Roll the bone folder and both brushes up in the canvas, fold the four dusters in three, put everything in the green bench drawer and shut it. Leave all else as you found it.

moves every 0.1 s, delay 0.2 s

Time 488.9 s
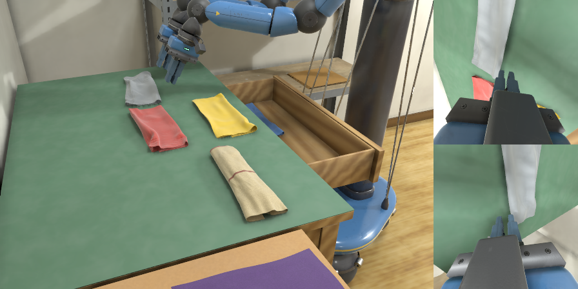C530 R450616584457589486415455473013e550575621 L460616548456589485584546527009e564564541

R482507494 L482507493500501501496
hold
hold
hold
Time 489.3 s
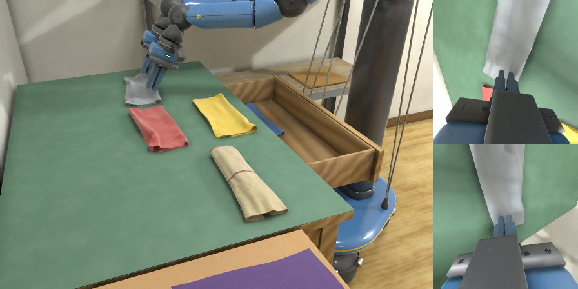C530 R438620580456589486415454474006e539570617 L447619544455588486584547526006e552553541

hold
hold
hold
hold
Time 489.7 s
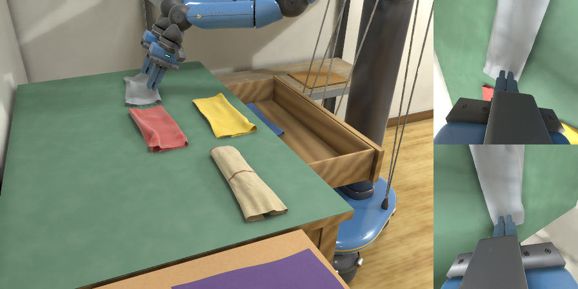C530 R438619581455588486416453474006e539570617 L448619544455588486584547526006e552554541

R500504499 L500504500
R500509499 L500509500
R500511499 L500512500
R500510500 L500511500500500499500
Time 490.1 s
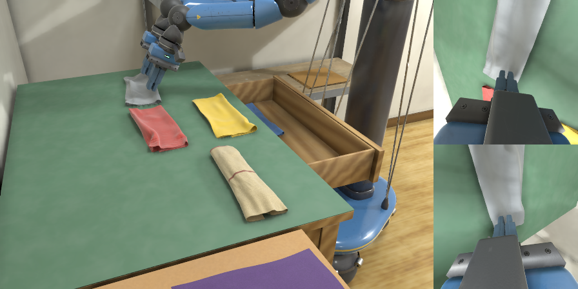C530 R438620580455588486415453474006e539570617 L447620544455588486584547526006e552553541

R500506500 L500507500
hold
hold
L501499500
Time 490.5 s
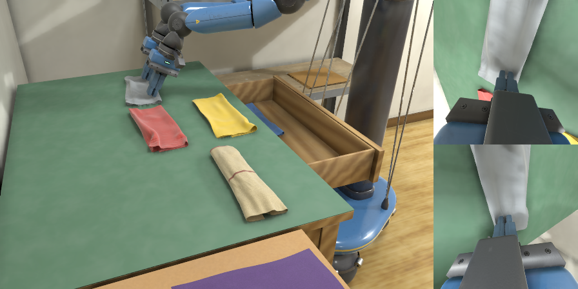C530 R438624580455588486415453474006e539570617 L447624544455588486585547526006e550551541

hold
L500500500
R500500500 L500501500
R499501500 L500501499
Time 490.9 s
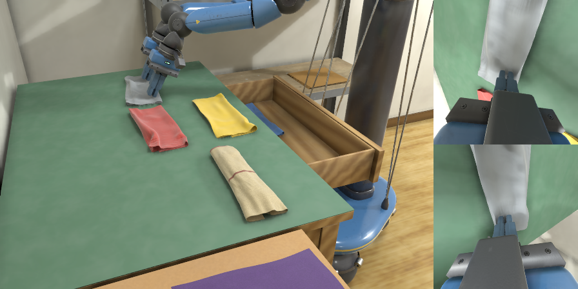C530 R438624580455588486416453474006e539570617 L448624544456588486585547526006e550551541

R501501500500500500504 L501501500500500500504
R507500503501500498500 L507500503501500498500
R514501505501500496507 L514501506502499496507
R517503507502499495500 L517503507502499496500
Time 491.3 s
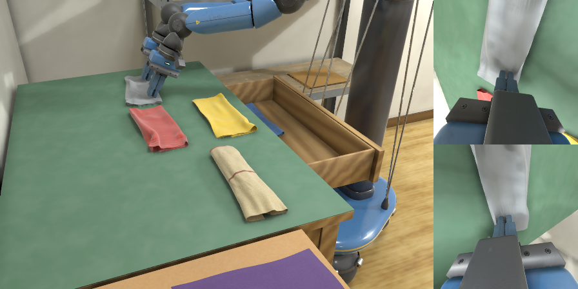C530 R438625580456589486415454474006e539570617 L448625544456589486585546526006e550551541

R517506507502499495504 L518506507502500495504
R517507507502500494500 L519507507502500494500
R518508508502500494507 L519509506502500494507
R518509508502499493500 L519510507502500494500
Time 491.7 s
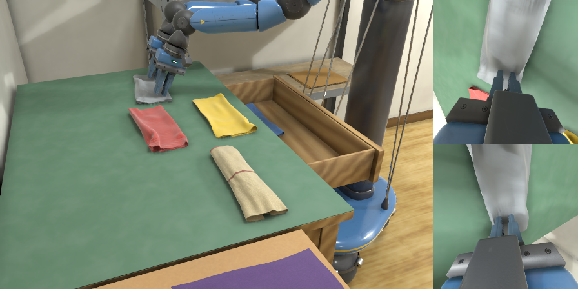C530 R445625583461591488413459473015e542571618 L455625547461592489587540528015e554555541

R519511508503499492508 L521511507502499492508
R520511509503500491500 L522512508502499491500
R521512509503500491508 L522512508502500491509
R521511510503500491500 L523512508503500491500
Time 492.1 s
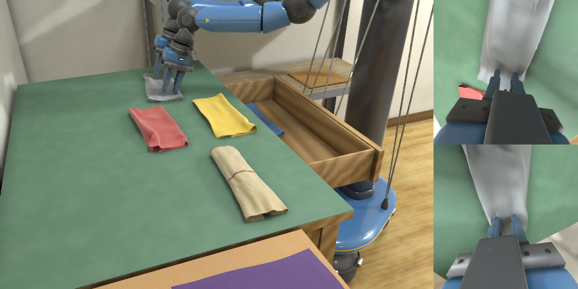C530 R452625585469595490410467471026e544573619 L462625550469595491590532529026e558558541

R521511510503500491506 L523512507503500491505
R521510509503499492500 L523511508502500491500
R521509509503499492500 L522510508502499492500
R521509509503500493500 L522509508502499493500
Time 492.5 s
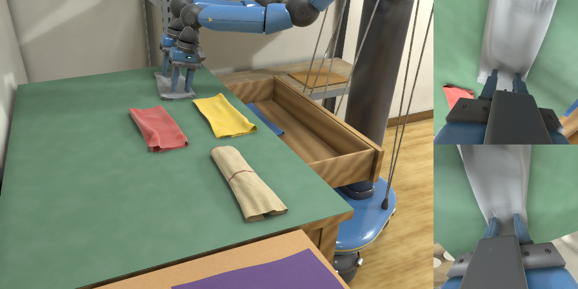C530 R460625589480598493407478470036e546574620 L471625553480598494593521530036e560561542

R520508508502500494500 L522508507502500494500
R521507508502499494500 L522507507502500494500
R521507509502499494500 L522507508501500495500
R520506508502500494500 L521506508501500495500
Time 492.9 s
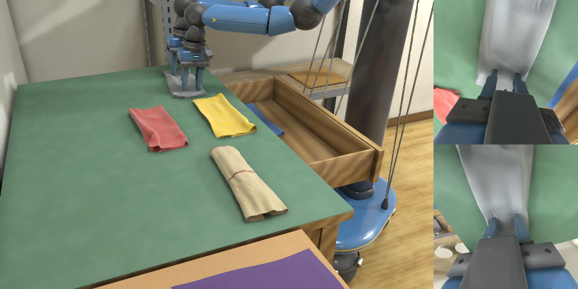C530 R468626592488599496406488469036e549575621 L479626557489599497594512531036e563563542

R520505508502500495500 L521506508502499495500
R519504508501500496500 L520505507501499496500
R519504507501500497500 L520504507501500497500
R519504507 L519504507
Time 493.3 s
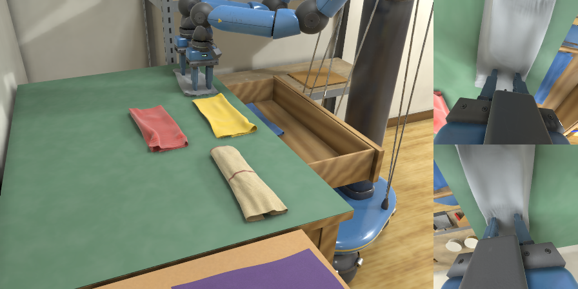C530 R477626595496600499405496468037e553576623 L488626560496600500595504532037e568566542

R519503507501499498500 L519504507500500498500
R519503507 L520503507
R518503507 L519503507
R518503508500500499500 L519503507501499499500
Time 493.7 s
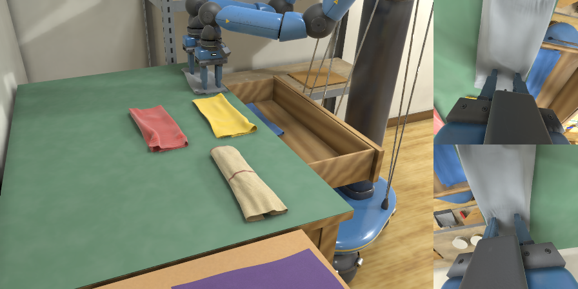C530 R484626598499600500405499468037e558578625 L496626563499600500595501532037e573569542

R517503507501500498500 L518503507501499498500
R511503504 L512503504
R504502501500500499497
R501502501500500499509 L501503500500500499497
